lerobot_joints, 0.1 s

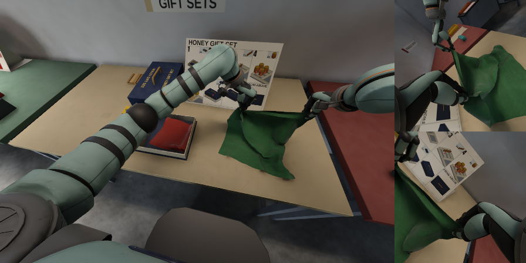R joints -45 143 46 107 90 -42 78, 541 -264 162, 0 0 -100, 100 3 0, 0, tips 12 32 105, 19 40 105, 6 39 105. L joints 77 20 -37 75 100 -95 6, 556 -57 145, -1 0 -100, -19 98 0, 0, tips 15 -36 105, 19 -43 106, 3 -36 104. Torso joints 201. Base. Camera 164 17 511, 56 16 -82, 22 -97 -4
{"right_j1.pos": -45.4, "right_j2.pos": 143.3, "right_j3.pos": 46.1, "right_j4.pos": 107.5, "right_j5.pos": 89.7, "right_j6.pos": -41.7, "right_j7.pos": 77.8, "right_grip.pos": 0, "right_thumb_x.pos": 11.9, "right_thumb_y.pos": 31.8, "right_thumb_z.pos": 104.6, "right_index_x.pos": 18.9, "right_index_y.pos": 40.4, "right_index_z.pos": 104.9, "right_middle_x.pos": 6.3, "right_middle_y.pos": 39.4, "right_middle_z.pos": 105.2, "left_j1.pos": 76.6, "left_j2.pos": 19.5, "left_j3.pos": -36.9, "left_j4.pos": 74.8, "left_j5.pos": 100.5, "left_j6.pos": -95.2, "left_j7.pos": 6.0, "left_grip.pos": 0, "left_thumb_x.pos": 15.3, "left_thumb_y.pos": -36.4, "left_thumb_z.pos": 104.9, "left_index_x.pos": 18.8, "left_index_y.pos": -43.4, "left_index_z.pos": 105.9, "left_middle_x.pos": 3.0, "left_middle_y.pos": -36.0, "left_middle_z.pos": 104.4, "t1.pos": 201.4, "forward.pos": 0.0, "left.pos": 0.0, "turn_left.pos": 0.0}

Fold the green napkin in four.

{"right_j1.pos": -48.5, "right_j2.pos": 145.5, "right_j3.pos": 46.2, "right_j4.pos": 104.1, "right_j5.pos": 88.0, "right_j6.pos": -38.2, "right_j7.pos": 76.7, "right_grip.pos": 0, "right_thumb_x.pos": 15.6, "right_thumb_y.pos": 55.3, "right_thumb_z.pos": 94.2, "right_index_x.pos": 15.7, "right_index_y.pos": 27.1, "right_index_z.pos": 98.4, "right_middle_x.pos": 4.0, "right_middle_y.pos": 31.4, "right_middle_z.pos": 100.7, "left_j1.pos": 76.3, "left_j2.pos": 18.3, "left_j3.pos": -36.7, "left_j4.pos": 71.2, "left_j5.pos": 97.8, "left_j6.pos": -92.8, "left_j7.pos": 3.1, "left_grip.pos": 0, "left_thumb_x.pos": 15.9, "left_thumb_y.pos": -59.7, "left_thumb_z.pos": 93.8, "left_index_x.pos": 16.4, "left_index_y.pos": -27.1, "left_index_z.pos": 98.5, "left_middle_x.pos": 4.4, "left_middle_y.pos": -30.1, "left_middle_z.pos": 101.0, "t1.pos": 201.4, "forward.pos": 0.0, "left.pos": 0.0, "turn_left.pos": 0.0}
